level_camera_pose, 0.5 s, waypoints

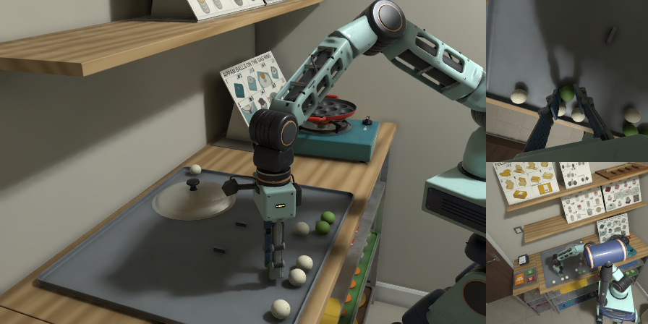R 48 554 791, 0 100 -1, -20 1 98, 32. Base. Camera 595, -1 39 92, 100 2 0
R512639448500600499480501598032 B500500500

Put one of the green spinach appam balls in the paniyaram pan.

R512630448500600499480501598032
